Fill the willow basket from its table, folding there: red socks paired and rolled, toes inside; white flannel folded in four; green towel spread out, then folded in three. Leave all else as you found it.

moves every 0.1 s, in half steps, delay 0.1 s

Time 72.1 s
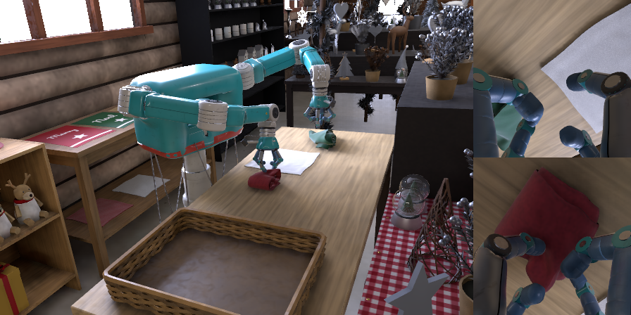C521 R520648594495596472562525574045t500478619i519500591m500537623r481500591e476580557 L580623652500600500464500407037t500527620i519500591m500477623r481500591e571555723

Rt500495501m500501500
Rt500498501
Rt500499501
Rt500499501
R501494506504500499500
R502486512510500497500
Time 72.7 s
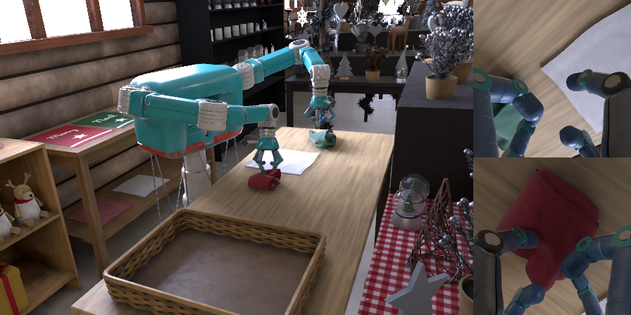C521 R521647595495596473562524574052t500473621i519500591m500538623r481500591e476580557 L580623652500600500464500407037t500527620i519500591m500477623r481500591e571555723

R504482515514500498500
R506480515516500498500
R504470513521500497500
R501458506525498494500e481488463
R491464480527490494500
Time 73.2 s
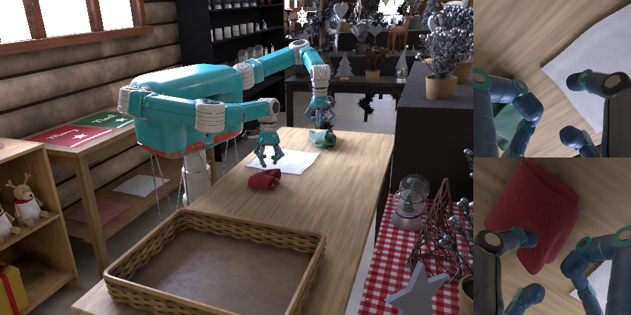C521 R522640598499600491562508578052t500472621i519500591m500538623r481500591e473579551 L580623652500600500464500407037t500527620i519500591m500477623r481500591e571555723

R481476453527480494500
R471492431521472495500
R469502421513468494500
R471506433509472495500
R479504450507478497500
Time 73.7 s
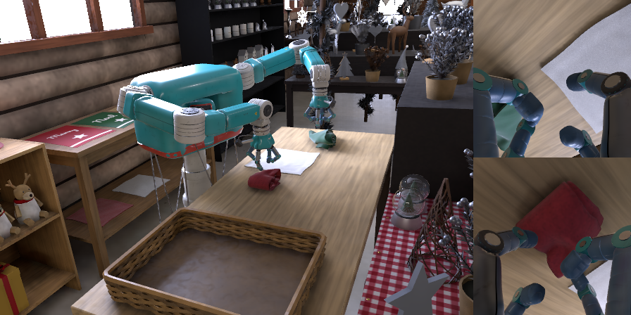C521 R515639582504600508542491590052t500472621i519500591m500538623r481500591e457582532 L580623652500600500464500407037t500527620i519500591m500477623r481500591e571555723

R488502474502488498500
hold
R498498500500500500500
hold
R500498502
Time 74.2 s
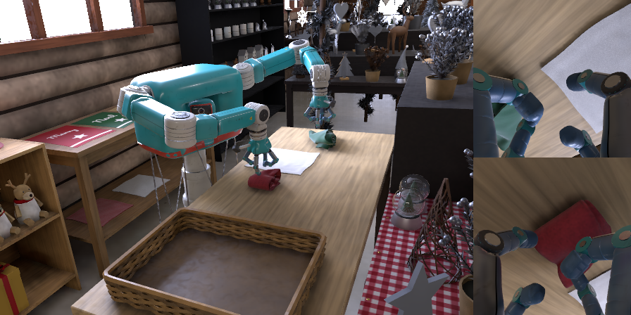C521 R514639578504599510537489592052t500472621i519500591m500538623r481500591e454582529 L580623652500600500464500407037t500527620i519500591m500477623r481500591e571555723

R499510504
R499528506502502498500
R499542508502504498500
R499550508502506498500
R499552510502506498500
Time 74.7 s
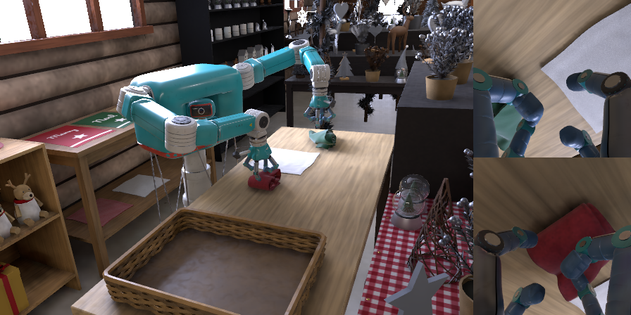C521 R514648580505599512539487591052t500472621i519500591m500538623r481500591e454588530 L580623652500600500464500407037t500527620i519500591m500477623r481500591e571555723

R499552510504506499500
R499546508502506498500
R497538506502504498500
R497526504
hold
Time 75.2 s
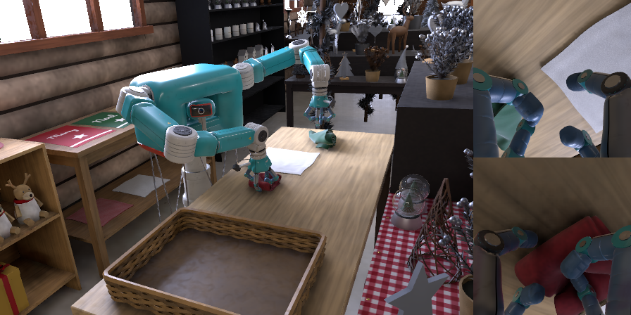C521 R514657582508598515542483589050t500472621i519500591m500536621r481500591e452595531 L580623652500600500464500407037t500527620i519500591m500477623r481500591e571555723

hold
hold
R496512499
R496508499 L500498500
hold
hold
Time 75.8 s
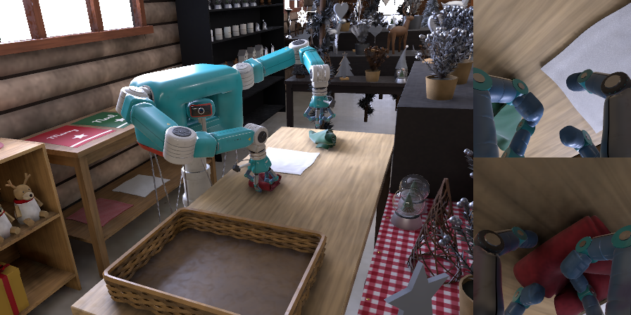C521 R514657582508598516542482589050t500472621i519500591m500536621r481500591e452595531 L580623652500600500464500407037t500527620i519500591m500477623r481500591e571555723

Rt500510499m500493502
Rt500511503
Rt500515499m500492502
Rt500516497m500492501
Rt500520492m500491501
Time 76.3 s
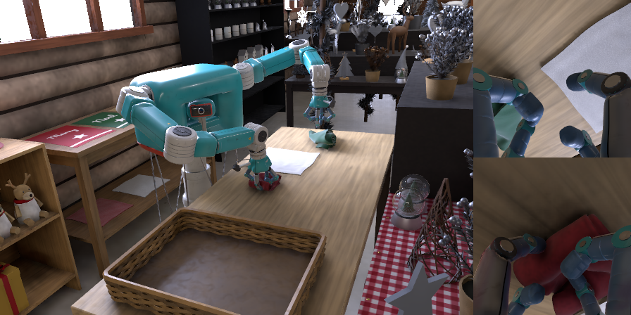C521 R514657582508598516542482589032t500487621i519500591m500532621r481500591e452595531 L580623652500600500464500407037t500527620i519500591m500477623r481500591e571555723

R495512495t500519491
Rt500517491m500491500
Rm500490500
hold
hold
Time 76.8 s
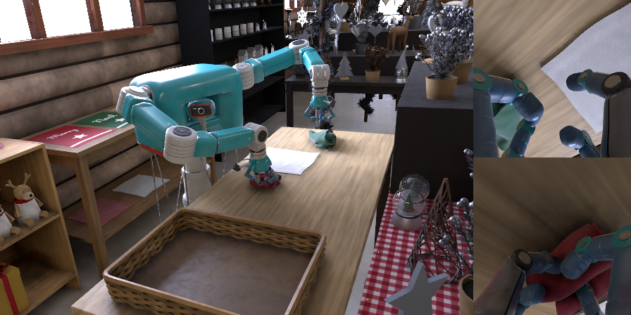C521 R514657582509598516542482589013t500507613i519500591m500533622r481500591e452595531 L580623652500600500464500407037t500527620i519500591m500477623r481500591e571555723

hold
R497494504489502506500e521482511
R501472510482502510500
R506454517480500511500m500489499
R509436520482500510500m500488498
R509422522487500506500m500488497
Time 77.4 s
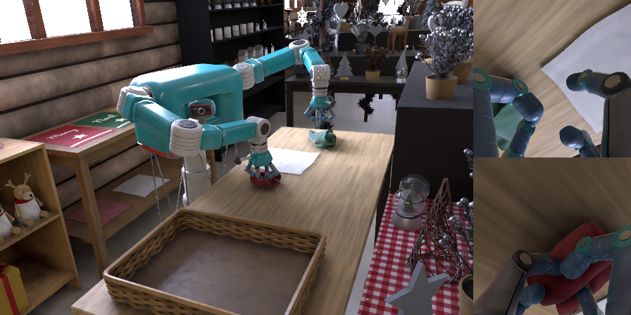C521 R515650585503600506544494590008t500507612i519500591m500529623r481500591e460586535 L580623652500600500464500407037t500527620i519500591m500477623r481500591e571555723

R507414519491500505500m500487497
R505408519m500487496
R505404519498500500500m500487496
R504400515m500486496
R499402508
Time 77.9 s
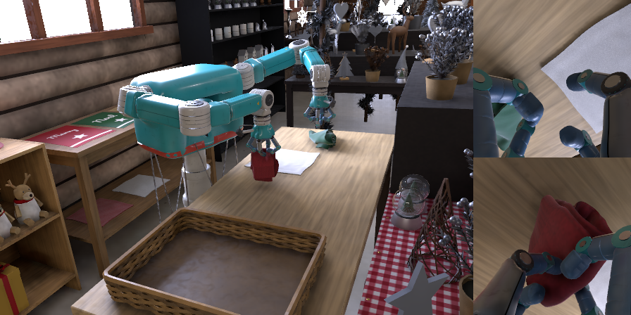C521 R517626589500600500544500590006t500506613i519500591m500526624r481500591e465572539 L580623652500600500464500407037t500527620i519500591m500477623r481500591e571555723

R484414482502500500500e482450481
R467430451504500499500m500486495
R452458426504498499500m500485495
R445484415504498499500
R444500411507500497500
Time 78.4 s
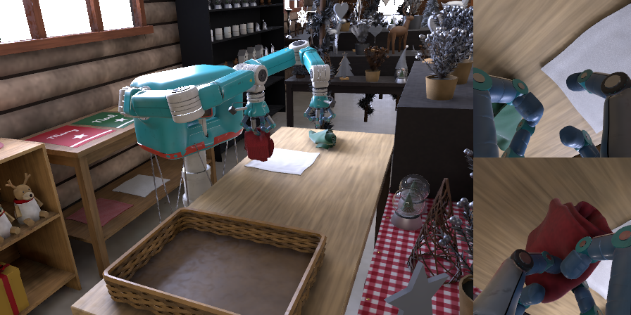C521 R510609578501600503543497590006t500506614i519500591m500525624r481500591e452565527 L580623652500600500464500407037t500527620i519500591m500477623r481500591e571556723

R442500409507500497500m500485494
R442500411504500499500
R444500411504500499500
R444502411506500499500
R442502411506500499500e401504472
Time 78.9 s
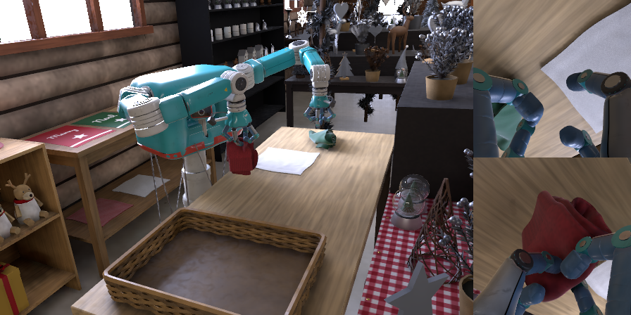C521 R494609553504600508543491590006t500506614i519500591m500525624r481500591e426569514 L580623652500600500464500407037t500527620i519500591m500477623r481500591e571556723

R444500413505500497500e406500480
R446498413504500499500e413500487
R446500413504500499500e420498493
R446500413504500499500
R444500413504498499500
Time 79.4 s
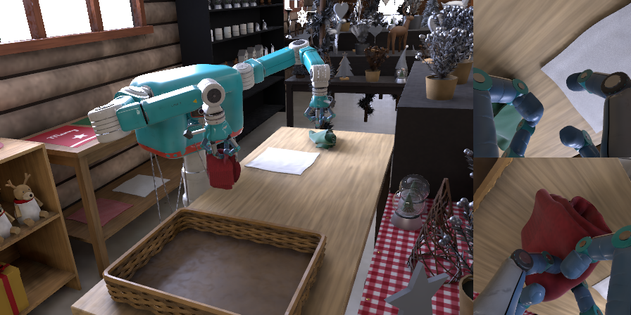C521 R479610529506599513543485589006t500506614i519500591m500525624r481500591e403569511 L580623652500600500464500407037t500527620i519500591m500477623r481500591e571555723

R445502415505498497500
R451516422505500497500
R457530433
R472546454
R484558471500500500500
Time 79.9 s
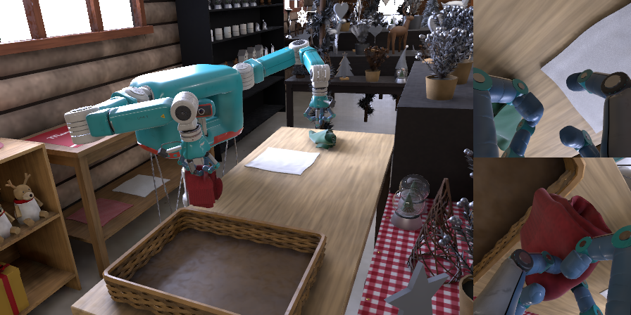C521 R466615508508598517542481589005t500506614i519500591m500525624r481500591e391571513 L580623652500600500464500407037t500527620i519500591m500477623r481500591e571555723

R490564484
R492564487
R489558478
R483554465
R478546454
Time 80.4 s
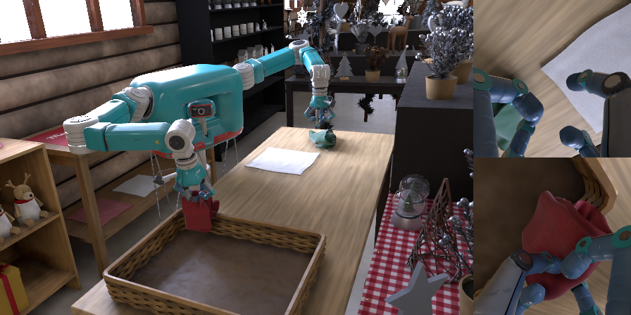C521 R463633502508598518542480589005t500506614i519500591m500525624r481500591e389578513 L580623652500600500464500407037t500527620i519500591m500477623r481500591e571555723

R473538446e500510500
R473536446e498508502
R477536452
R481538463
R484538469
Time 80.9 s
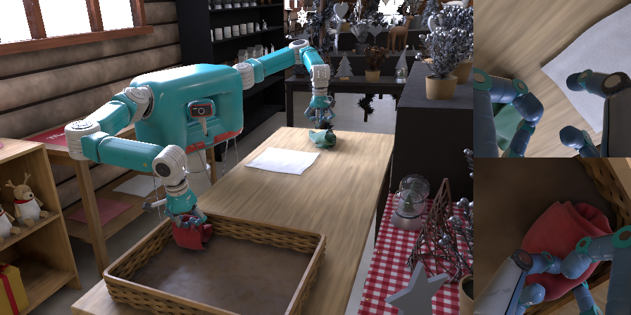C521 R457644488508598518542480589005t500506614i519500591m500525624r481500591e389582513 L580623652500600500464500407037t500527620i519500591m500477623r481500591e571555723

R487538476
R490532482
R495518491
hold
hold
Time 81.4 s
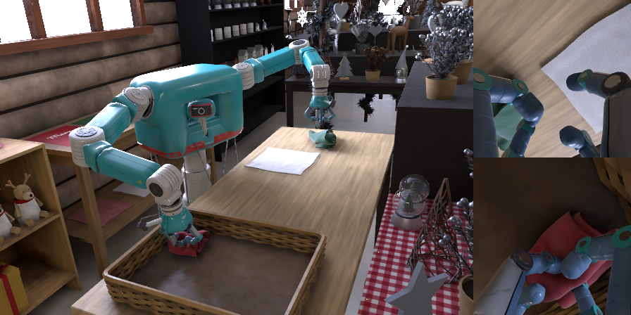C521 R454653483509598518542480589005t500506614i519500591m500525624r481500591e391586513 L580623652500600500464500407037t500527620i519500591m500477623r481500591e571555723

hold
Rt500489507m500499499
Rt500488503
Rt500488503
Rt500488502
Rt500488501
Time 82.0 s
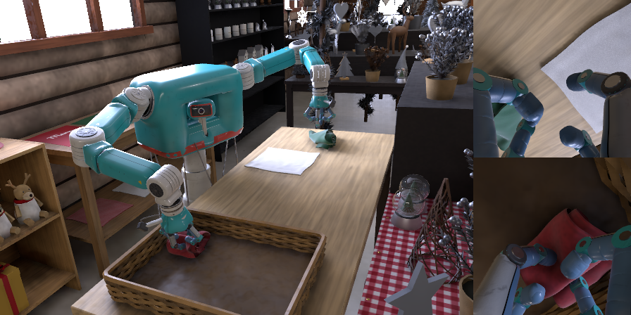C521 R454653483508598518542481589017t500494617i519500591m500524624r481500591e391586513 L580623652500600500464500407037t500527620i519500591m500477623r481500591e571555723

Rt500488501
Rt500487501
Rt500489502
Rt500492502
Rt500495501
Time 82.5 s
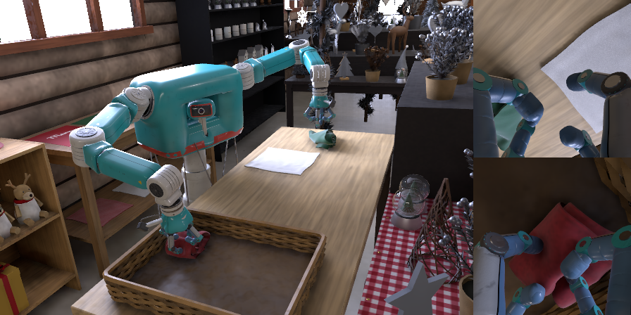C521 R454653483508598518542481589034t500476620i519500591m500524623r481500591e391586513 L580623652500600500464500407037t500527620i519500591m500477623r481500591e571555723

hold
hold
R497488495495500503500
R494474489489500506500
R493448491481500507500
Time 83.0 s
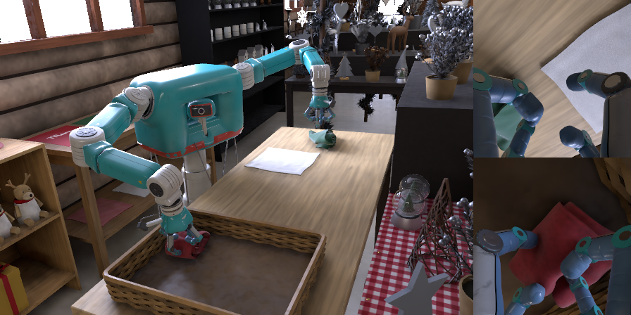C521 R454651482507599515542483589038t500473620i519500591m500524623r481500591e390584513 L580623652500600500464500407037t500527620i519500591m500477623r481500591e571555723

R497422495479500507500
R500406502
R503404508500500502500
R504418513506500499500
R504442513509500495500
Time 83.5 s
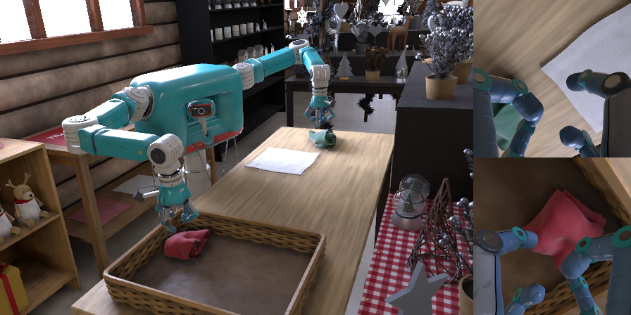C521 R454630482503600505543494590038t500473620i519500591m500524623r481500591e388574513 L580623652500600500464500407037t500527620i519500591m500477623r481500591e571555723

R501468508
hold
hold
hold
hold
R508496517500512502500e500492500 L493494495500512500500
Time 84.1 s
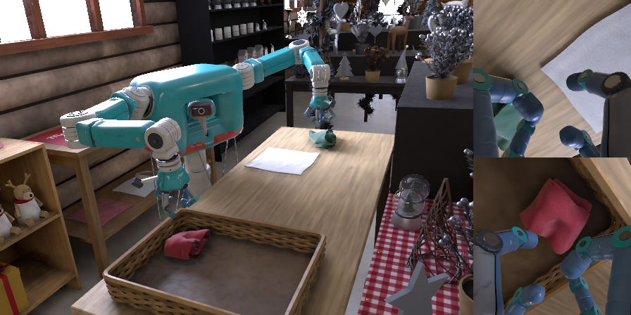C521 R454624483505600509542490590038t500473620i519500591m500524623r481500591e388573513 L580623652500600500464500407037t500527620i519500591m500477623r481500591e571555723

R517492537501526504500 L486492486500526500500
R527486554499540504500 L479488477500542500500
R532484569499550504500 L474486472500552500500
R536484576499556504500 L470486469500558500500e512498473
R537484578501556504500 L470486467500560500500e512496469
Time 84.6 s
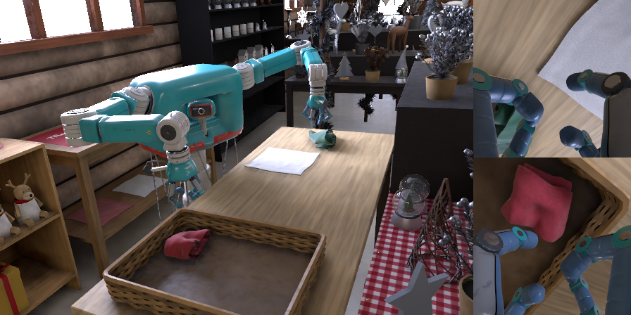C521 R461622496504600507570493571038t500473620i519500591m500524623r481500591e390571513 L575621646500600500434500425037t500527620i519500591m500477623r481500591e573556718

R539484580501558504500 L470484467500560500500
R539484580499558504500 L472484468500558500500
R539482580499558504500 L472484468500560500500
R537482578499558504500 L470484467500560500500
R537484578499560504500e551492497 L470486467500560500500
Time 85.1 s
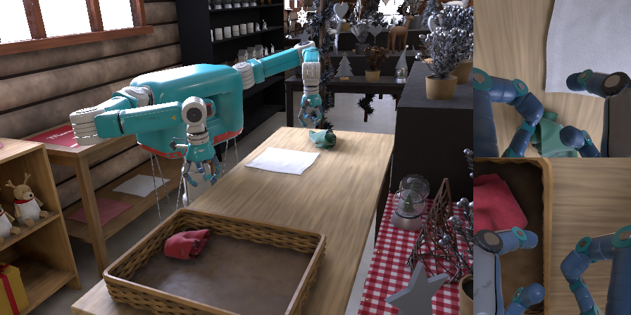C521 R472618518503600504597496525038t500473620i519500591m500524623r481500591e400570511 L568617637500600500404500472037t500527620i519500591m500477623r481500591e576556708

R539484580499560504500 L470486467500558500500
R539484580500558502500 L470484469500558500500
R537484580500558502500 L470484469500560500500
R537484580500558502500 L470484467500560502500e505496462
R537484578500558502500 L472486468500558502500
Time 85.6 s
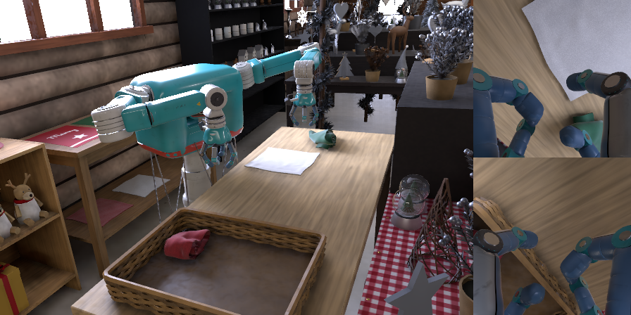C521 R482614539501600502596500470038t500473620i519500591m500524623r481500591e417569512 L559614628500600500404500529037t500527620i519500591m500477623r481500591e579556697

R538482576498558502500 L472486470500558500500
R534484574498554502500 L474486472500554500500
R526488560500544500500 L477488477498544500500
R518490541500532500500 L484490484500530500500
R509492522500516500500e519488509 L491492493500516500500
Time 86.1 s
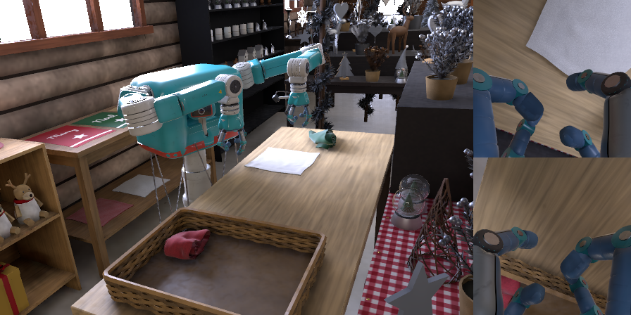C521 R492611558500600500572500430038t500473620i519500591m500524623r481500591e434566517 L553611621500600500428500570037t500527620i519500591m500477623r481500591e579556688

L496496497
hold
hold
B498500505
R500498502 B494500517
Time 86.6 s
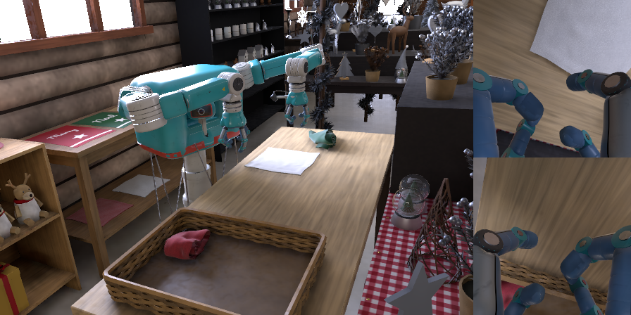C521 R492611559500600500569500427038t500473620i519500591m500524623r481500591e434565517 L552611620500600500431500573037t500527620i519500591m500477623r481500591e579557688

B489500535
R497496506 L497496508 B483500550
R499496504 B479501561
B478503568
L500498500 B479504571
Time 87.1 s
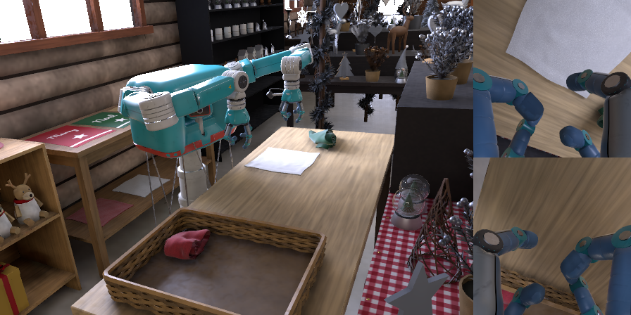C521 R496610571500600500578500437038t500473620i519500591m500524623r481500591e446565522 L547610639500600500422500563037t500527620i519500591m500477623r481500591e563557713

B482506569
B486507559
B491509540
hold
L500498498
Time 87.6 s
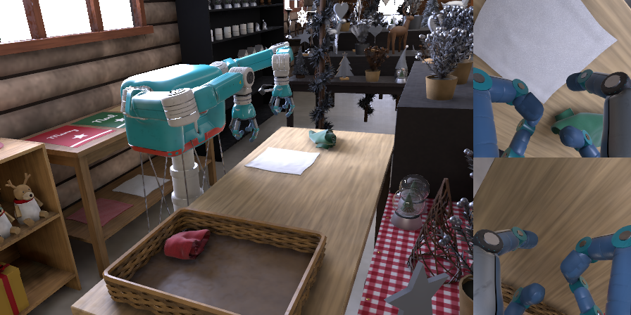C521 R502611583500600500587500450038t500473620i519500591m500524623r481500591e459565526 L542611659500600500413500550037t500527620i519500591m500477623r481500591e547557732

R498498498 L498498498
hold
R496496501
hold
hold
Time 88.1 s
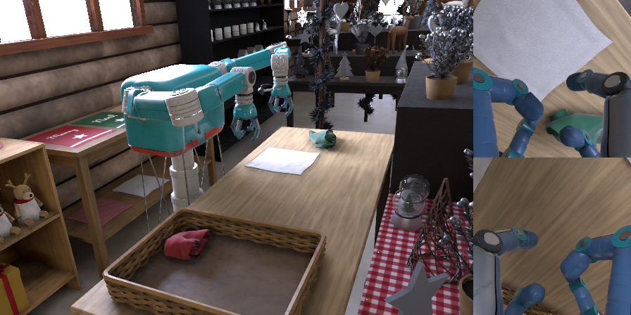C521 R502611584500600500587500451038t500473620i519500591m500524623r481500591e459565526 L541611659500600500413500549037t500527620i519500591m500477623r481500591e547557732

hold
hold
R499506520 L495506509498500502500 B500500500
R500518540 L491518521496500501500
R499528563498500498500 L487528533492500503500
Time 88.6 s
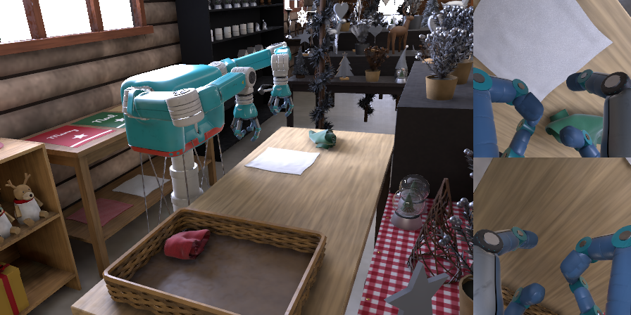C521 R503612586500600500587500451038t500473620i519500591m500524623r481500591e462566528 L541612660499600499413500549037t500527620i519500591m500477623r481500591e546558735

R499536579499500496500 L482534540487500504500
R500540585499500496500 L482540544487500504500
R499544589499500496500 L483542546489500505500
R499544589499502496500 L481542546489500505500
R499542589 L480542544487500504500
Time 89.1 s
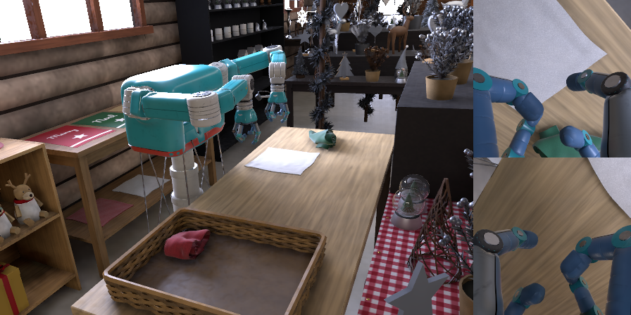C521 R503623608503600498587497451038t500473620i519500591m500524623r481500591e476572544 L537623671495599489413501549037t500527620i519500591m500477623r481500591e539562752

R499542589499500496500 L481542546487500504500
R501544589 L481542546487500504500
R502542587499500496500 L482540544489502505500
R500538581499500496500 L484536540490502503500
R499528563 L487528533492500503500
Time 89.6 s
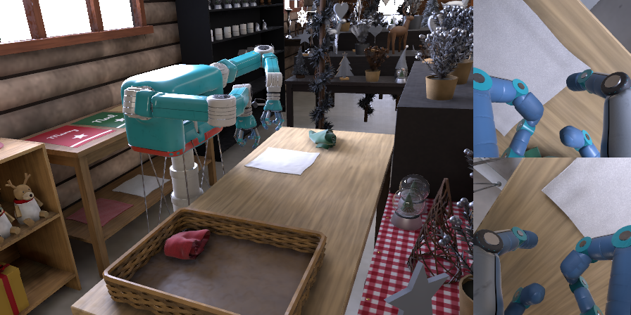C521 R504636632506600496587493451038t500473620i519500591m500524623r481500591e485579566 L532635683491597477413503549037t500527620i519500591m500477623r481500591e527562766

R498520544500500498500 L491520523493500503500
R499510522 L494508511
L497500504
hold
hold
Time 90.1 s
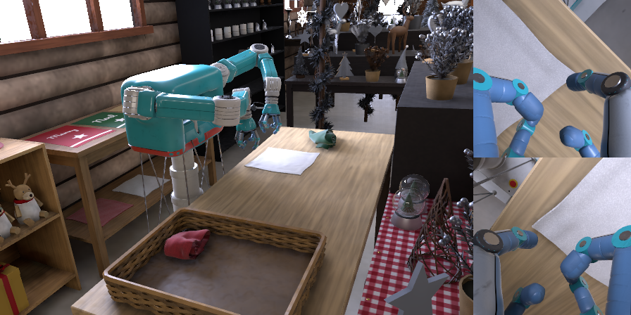C521 R504640640507600496587492451038t500473620i519500591m500524623r481500591e487581571 L530639687490596474413504549037t500527620i519500591m500477623r481500591e524561768

L498498500
hold
R500506500 L498506500
R498522500 L498522498
R498538502 L498538498498498498500
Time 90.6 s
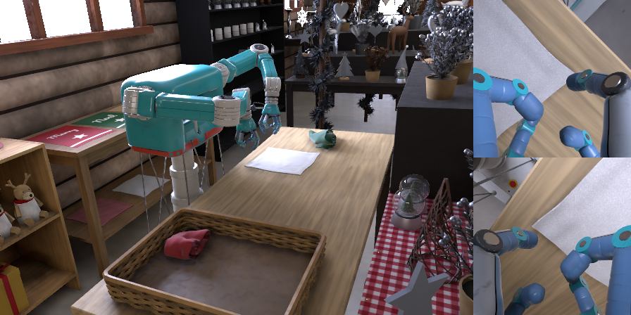C521 R504641640507600496587492451038t500473620i519500591m500524623r481500591e486582571 L530640687489596474413504549037t500527620i519500591m500477623r481500591e525563768

R498548500 L498548498
R496552499e497524506 L496552497498500498500
R498552500 L496552497498500498500
R498548500 L497548495498500498500
R498540500 L498540498498500498500e512522490
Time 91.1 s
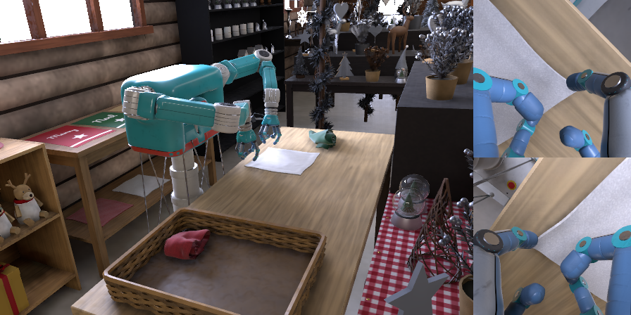C521 R503655640507600496587492451038t500473620i519500591m500524623r481500591e485590572 L530655686491596472413506548037t500527620i519500591m500477623r481500591e529572766

R498526500 L498526498
R498512500
Rt500502499 L498508502500500500500t500498499
Rt500504497 Lt500496497
Rt500505496 Lt500495496
